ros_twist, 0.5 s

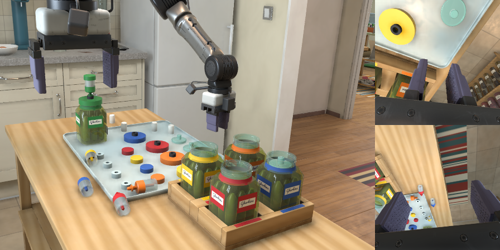R 517 10 1190, 0 0 -100, 0 -100 0, 94. L 162 513 943, 0 0 -100, -26 97 0, 32. Base. Camera 1127 -144 1330, -82 47 -32, 49 87 4

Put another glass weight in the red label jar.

right_twist: {linear: {x: 0.000, y: 0.000, z: 0.000}, angular: {x: 0.00, y: 0.00, z: 0.00}}
right_gripper: {position: 0.094}
left_twist: {linear: {x: -0.120, y: 0.006, z: -0.137}, angular: {x: 0.00, y: 0.00, z: 0.00}}
left_gripper: {position: 0.032}
cmd_vel: {linear: {x: 0.000, y: 0.000}, angular: {z: 0.000}}
